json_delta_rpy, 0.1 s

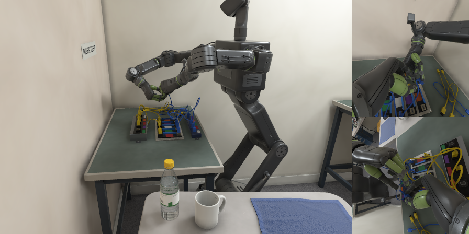R 398 -161 187, -95 -6 -31, 17 75 -64, 4, tips 16 37 125, 24 56 126, 6 56 126, -10 43 56, -22 42 51. L 395 -122 214, -6 -70 -72, -99 12 -4, 16, tips 15 -25 124, 15 -69 125, 7 -43 74, -10 -40 66, -22 -39 60. Base. Camera 695 1154 553, -25 -90 -35, -96 27 -1

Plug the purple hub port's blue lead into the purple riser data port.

{"right": {"position": {"x": -0.1, "y": -0.5, "z": 0.0}, "grip": 0.00}, "left": {"position": {"x": -0.8, "y": -5.2, "z": 0.0}, "rotation": {"roll": 0.4, "pitch": 1.5, "yaw": 1.3}}}
